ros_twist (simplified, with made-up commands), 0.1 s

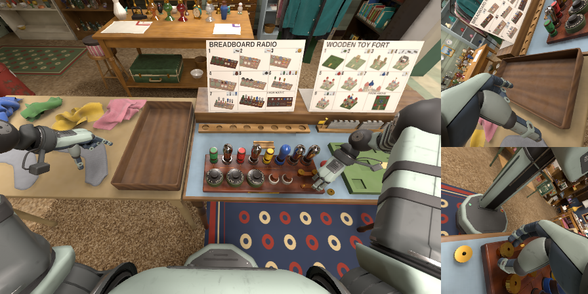R 393 -363 815, 1 0 -100, -61 79 0, 33, tips 13 16 104, 20 62 105, 6 62 105, -8 34 55. L 402 387 975, 0 0 -100, -86 50 0, 61, tips 12 11 103, 13 -89 104, 5 -36 62, -9 -34 55. Base. Camera 126 8 1397, 59 1 -80, 2 -100 1

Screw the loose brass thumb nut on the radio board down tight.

right_twist: {linear: {x: -0.006, y: 0.001, z: 0.001}, angular: {x: -0.04, y: -0.01, z: 2.00}}
right_gripper: {position: 0.033}
right_thumb: {thumb_x: 0.000, thumb_y: 0.000, thumb_z: 0.000}
right_index: {index_x: 0.000, index_y: 0.000, index_z: 0.000}
right_middle: {middle_x: 0.000, middle_y: 0.000, middle_z: 0.000}
right_ring: {ring_x: 0.000, ring_y: 0.000, ring_z: 0.000}
left_twist: {linear: {x: 0.000, y: 0.000, z: 0.000}, angular: {x: 0.00, y: 0.00, z: 0.00}}
left_gripper: {position: 0.061}
left_thumb: {thumb_x: 0.000, thumb_y: 0.000, thumb_z: 0.000}
left_index: {index_x: 0.000, index_y: 0.000, index_z: 0.000}
left_middle: {middle_x: 0.000, middle_y: 0.000, middle_z: 0.000}
left_ring: {ring_x: 0.000, ring_y: 0.000, ring_z: 0.000}
cmd_vel: {linear: {x: 0.000, y: 0.000}, angular: {z: 0.00}}
